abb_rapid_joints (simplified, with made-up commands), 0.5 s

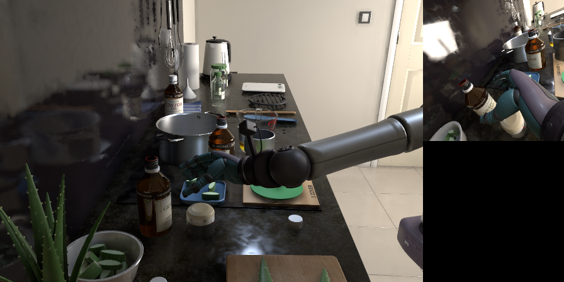R joints -28 40 -27 63 -56 51 157, 781 -4 119, 89 -12 -45, -11 -99 5, 89, tips 15 -5 124, 21 98 125, 4 99 126, -13 99 121, -28 97 106. Torso joints 479. Base. Camera 900 782 520, -20 -91 -37, -98 22 0
MoveAbsJ [-28.3,39.6,-26.8,62.9,-55.6,50.7,156.9], v10, fine, tool0;
g_MoveTo 89.2;
Set_thumb [15.3,-5.5,124.2];
Set_index [21.3,98.4,125.3];
Set_middle [3.6,99.1,125.6];
Set_ring [-13.0,99.1,121.2];
Set_little [-27.6,97.3,106.0];
Set_torso [479.2];
Set_base [0.0,0.0,0.0];

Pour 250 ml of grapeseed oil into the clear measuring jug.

MoveAbsJ [-22.2,50.1,-24.5,49.0,-51.5,51.1,153.1], v150, fine, tool0;
g_MoveTo 88.9;
Set_thumb [15.3,-5.8,124.1];
Set_index [21.4,98.8,125.2];
Set_middle [3.6,98.9,125.6];
Set_little [-28.0,99.3,104.9];
